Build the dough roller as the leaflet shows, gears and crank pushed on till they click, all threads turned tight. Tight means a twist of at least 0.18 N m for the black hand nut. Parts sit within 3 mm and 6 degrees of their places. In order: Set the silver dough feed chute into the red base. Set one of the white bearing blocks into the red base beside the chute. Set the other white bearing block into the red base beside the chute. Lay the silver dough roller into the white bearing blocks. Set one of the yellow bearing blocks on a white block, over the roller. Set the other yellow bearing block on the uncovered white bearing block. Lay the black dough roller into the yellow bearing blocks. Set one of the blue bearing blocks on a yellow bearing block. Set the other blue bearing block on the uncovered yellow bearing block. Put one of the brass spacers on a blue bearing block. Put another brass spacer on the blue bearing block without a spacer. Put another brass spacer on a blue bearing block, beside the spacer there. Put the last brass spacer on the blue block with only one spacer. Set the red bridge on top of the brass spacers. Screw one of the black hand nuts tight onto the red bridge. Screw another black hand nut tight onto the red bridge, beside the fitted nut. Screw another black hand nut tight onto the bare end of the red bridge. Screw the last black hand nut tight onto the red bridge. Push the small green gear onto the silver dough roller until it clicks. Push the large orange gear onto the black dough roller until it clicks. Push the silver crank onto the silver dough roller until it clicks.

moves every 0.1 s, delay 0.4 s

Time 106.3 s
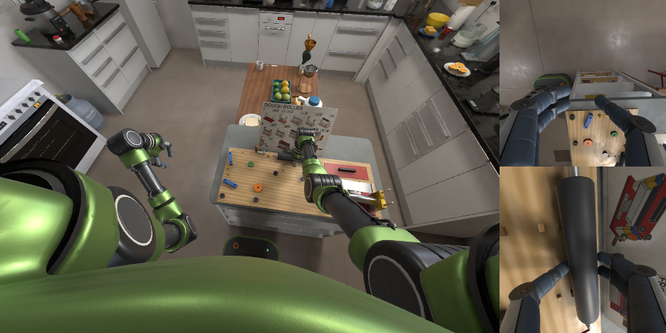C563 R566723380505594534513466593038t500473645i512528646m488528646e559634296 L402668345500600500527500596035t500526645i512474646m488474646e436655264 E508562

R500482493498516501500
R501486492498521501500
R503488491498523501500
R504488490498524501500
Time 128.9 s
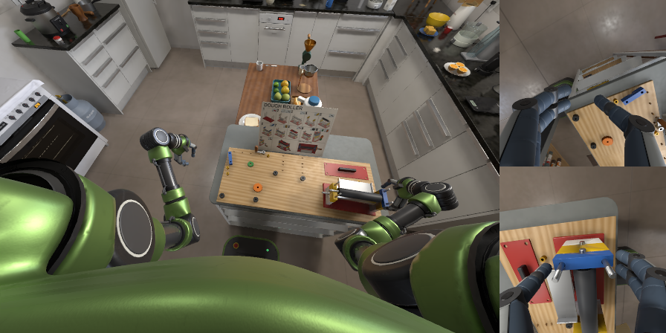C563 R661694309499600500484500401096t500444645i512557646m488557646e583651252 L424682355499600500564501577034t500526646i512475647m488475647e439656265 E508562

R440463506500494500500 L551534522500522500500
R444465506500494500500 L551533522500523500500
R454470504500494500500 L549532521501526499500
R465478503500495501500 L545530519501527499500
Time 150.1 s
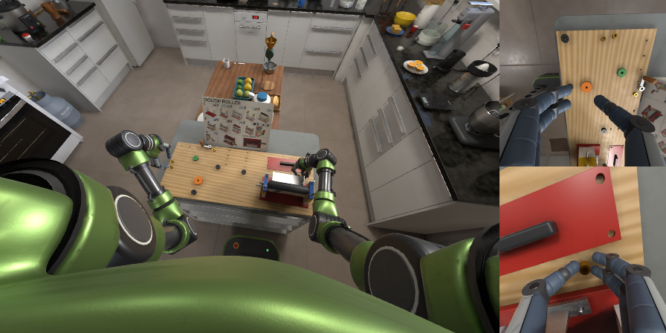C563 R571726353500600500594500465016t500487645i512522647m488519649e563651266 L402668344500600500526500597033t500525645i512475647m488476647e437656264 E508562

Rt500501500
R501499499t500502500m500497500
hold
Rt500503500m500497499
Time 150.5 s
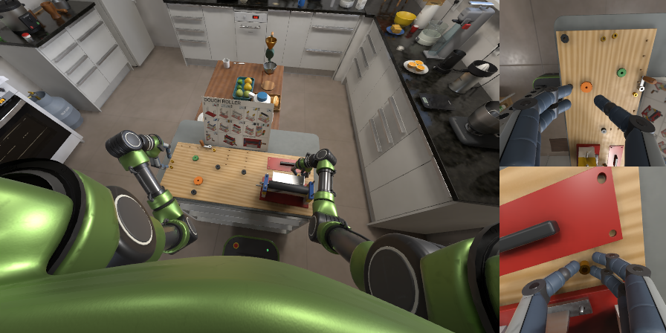C563 R570726353500600500594500465015t500487645i512522647m488516648e563651266 L402668344500600500526500597033t500525645i512475647m488476647e437656263 E508562

R501499500m500496500
hold
R502499499t500502499
hold
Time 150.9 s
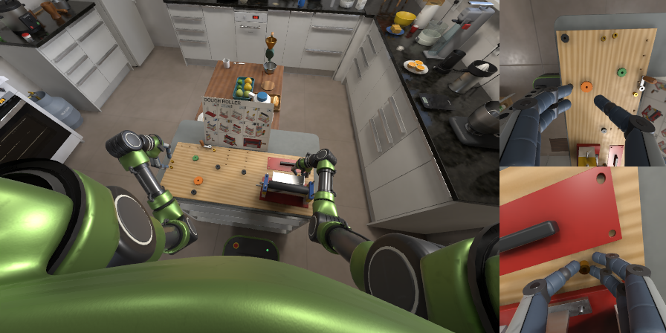C563 R571726353500600500594500465014t500487646i512522647m488515649e563651266 L402668343500600500526500597033t500525645i512475647m488476647e437656263 E508562

R501500499
hold
R500500499
Rt500500499m500500499
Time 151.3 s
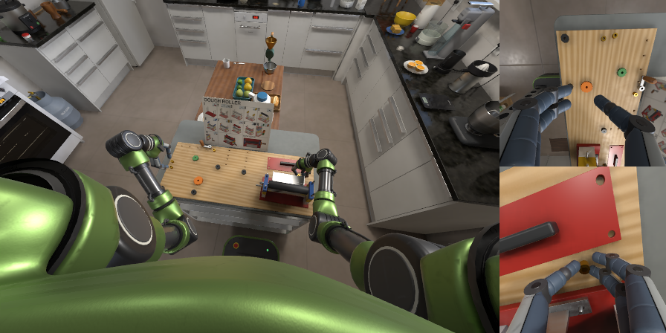C563 R571726353500600500594500465014t500488646i512522647m488515650e563651266 L402668343500600500526500597033t500525645i512475647m488476647e437656263 E508562

Rm500501499
Rt500500499
hold
Rm500501500
Rt500501500
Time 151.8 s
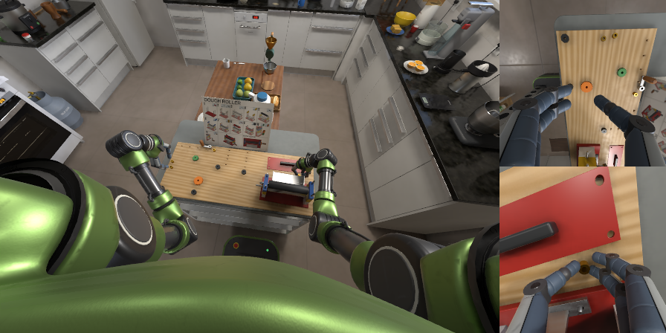C563 R571726353500600500594500465014t500487646i512522647m488515650e563651266 L402668343500600500526500597033t500525645i512475647m488476647e437656263 E508562

Rm500501499
Rt500501501
hold
hold
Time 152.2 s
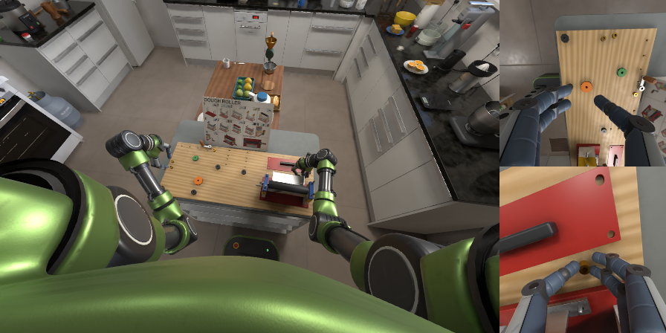C563 R571726353500600500594500465015t500487645i512522647m488516649e563651266 L402668343500600500526500597033t500525645i512475647m488476647e437656263 E508562

hold
R500489499
R502476500500501500500
R506460502500504500500t500500499
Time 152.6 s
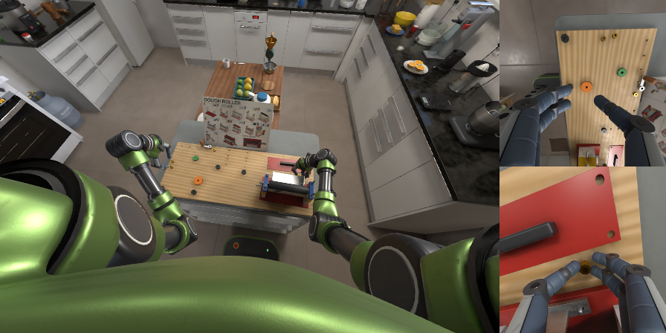C563 R571726353500600500594500465015t500488646i512522647m488518648e563651266 L402668343500600500526500597033t500525645i512475647m488476647e437656263 E508562

R510450503500506500500
R512442497500508500500
R512439488500508500500
R510440476500508500500
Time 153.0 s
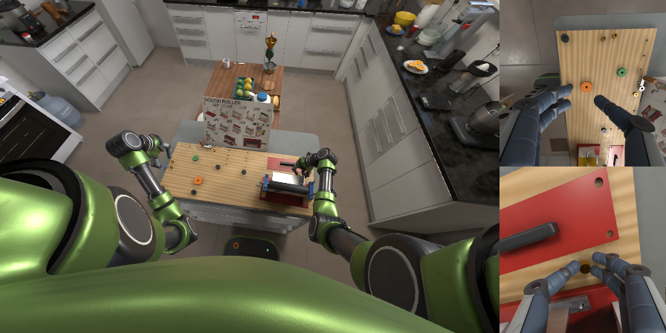C563 R571723353500600500594500465015t500488646i512522647m488518648e563652265 L402668343500600500526500597033t500525645i512475647m488476647e437656263 E508562

R508442468500508500500
R505447460500508500500
R502453453499508500500
R498464447499508500500
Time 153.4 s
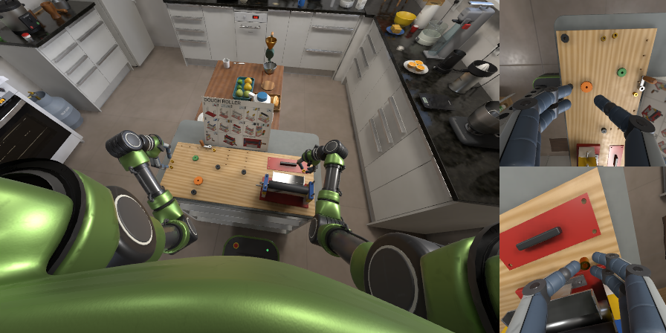C563 R575705353500600500590500457015t500488645i512522647m488518648e563652263 L402668343500600500526500597033t500525645i512475647m488476647e437656263 E508562

R496476447499508500500
R496493458499506500500
R497505473499504500500
R498509488
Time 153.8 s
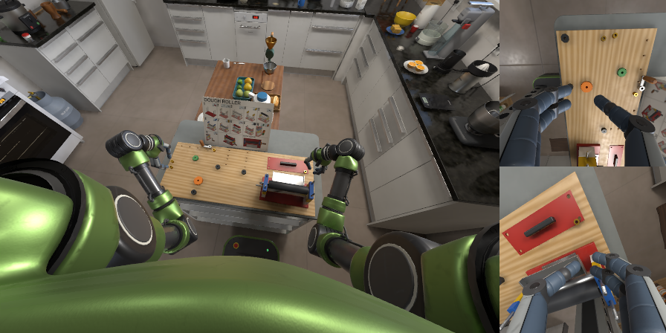C563 R577686341500600501586501449015t500488645i512522647m488518648e562655255 L402668343500600500526500597033t500525645i512475647m488476647e437656263 E508562

hold
R500502499
hold
hold
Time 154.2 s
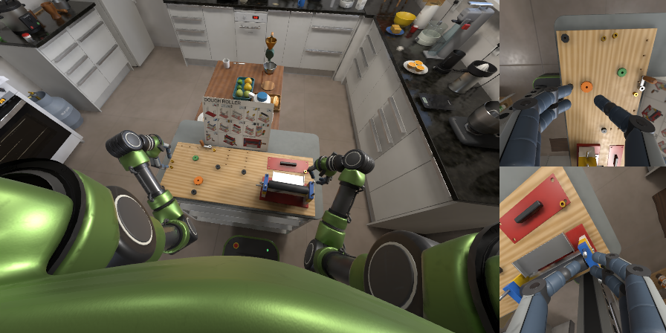C563 R575681327500600501582500443015t500488645i512522647m488518648e557657243 L402668344501600500526500597033t500525645i512475647m488476647e437656264 E508562

hold
hold
hold
R500500498
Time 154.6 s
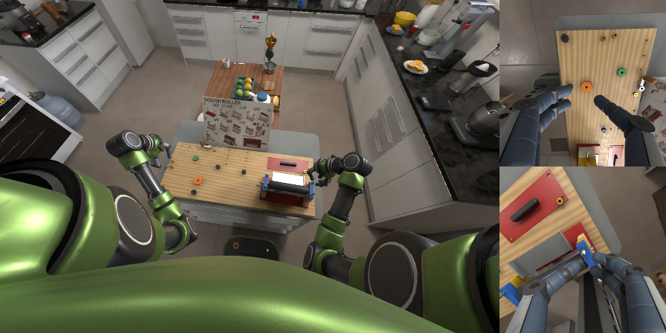C563 R575683326500600500581500442015t500488645i512522647m488518648e557657241 L402668344500600500526500597033t500525645i512475647m488476647e437656263 E508562

hold
hold
R500499499
hold
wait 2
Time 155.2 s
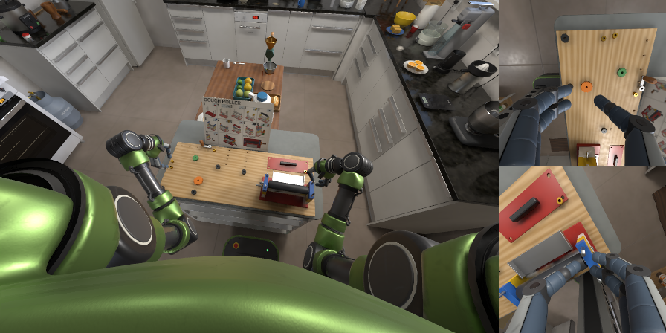C563 R575683326500600500582500442015t500488645i512522647m488518648e557657241 L402668344500600500526500597033t500525645i512475647m488476647e437656263 E508562

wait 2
R504501503501500501500
R507502507502500502500
R507503507
R504504505501500502500
R502505501
R501506500
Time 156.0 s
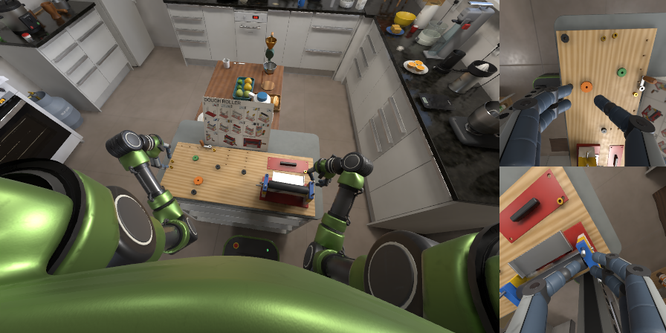C563 R576683326500600500582501442015t500488645i512522647m488518648e557657242 L402668344500600500526500597033t500525645i512475647m488476647e437656264 E508562

R500508499
R500511499
R500513498
R500514498
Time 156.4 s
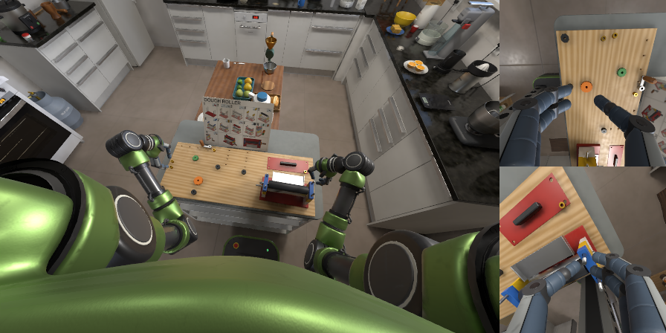C563 R577684328498600502582503442015t500488645i512522647m488518648e558657243 L402668344500600500526500597033t500525645i512475647m488476647e437656263 E508562

R500510498
R500506499
hold
R500500499
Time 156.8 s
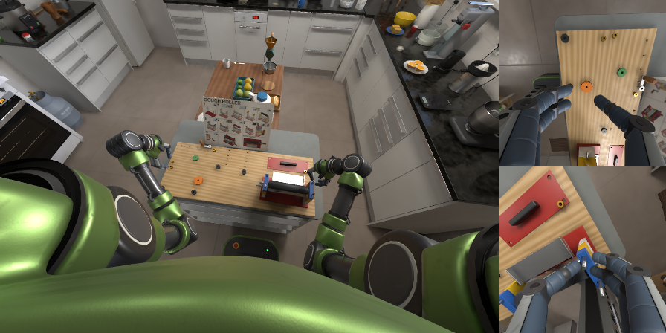C563 R577688328498600502582503442015t500488645i512522647m488518648e557657242 L402668344500600500526500597033t500525645i512475647m488476647e437656264 E508562

hold
hold
R500503499
R500507499
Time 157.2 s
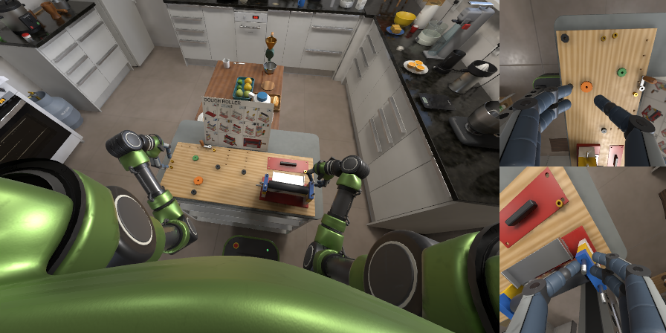C563 R577690328498600502582503442015t500488645i512522647m488518648e557657242 L402668344500600500526500597033t500525645i512475647m488476647e437656263 E508562

R500510499
R500510499
hold
R501503499
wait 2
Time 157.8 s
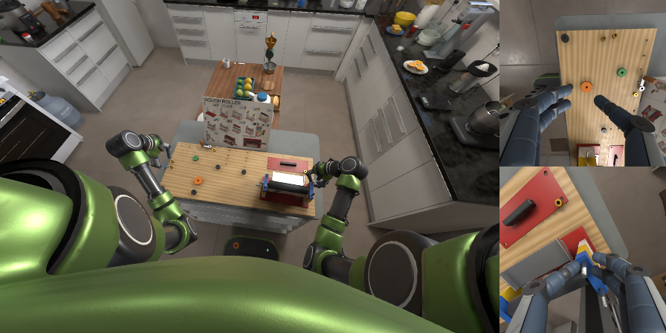C563 R577693328497600501581503442015t500488645i512522647m488518648e557657241 L402668344500600500526500597033t500525645i512475647m488476647e437656264 E508562

hold
R500501499t500487500i500502500m500507499 L506507508500501500500t500499500i500502499m500501500
R500500499m500509499 L512514518t500495499i500505499m500504499
Rm500510499 L521525531500502500500t500499500i500502500m500501500
R500498499t500496500m500508500 L527531539501502500500t500495499i500504499m500504499
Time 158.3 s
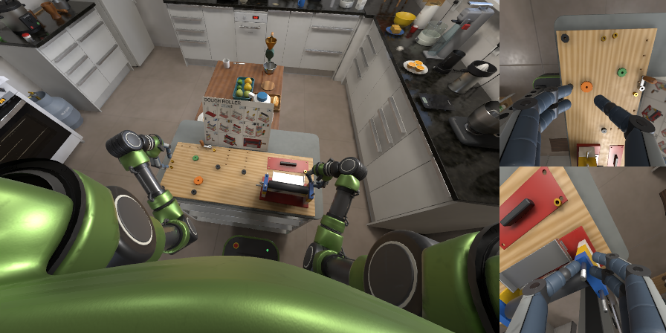C563 R577694328498600501582503442014t500488645i512522647m488517647e557657241 L402668344500600500526500597033t500525645i512475647m488476647e437656264 E508562

R500492499m500501500 L531536545501503500500t500499500i500501500m500501500
R501484499501503500500 L532538547t500501500i500499500m500500501
R504471499500513499500m500497500 L532539548501502500500t500502501m500499501
R509463497500524499500 L532539548501502500500
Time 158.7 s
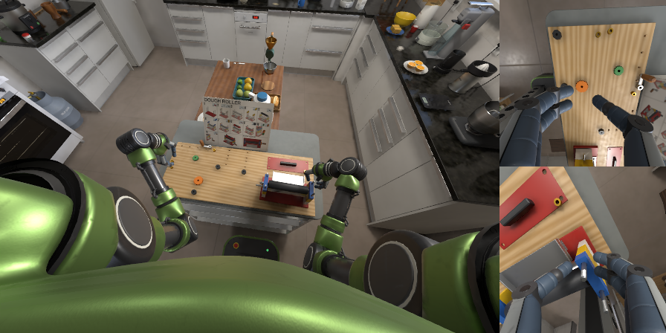C563 R577694328498600501582503442032t500476645i512524647m488525646e557657241 L406673351501600499527500596028t500523645i512478646m488478646e437656265 E508562

R522459492499532499500 L532538548501502500500
R536462487500534500500 L533538548501502500500
R549468483499533500500 L533539548
R555474481499530500500 L533539548501502500500
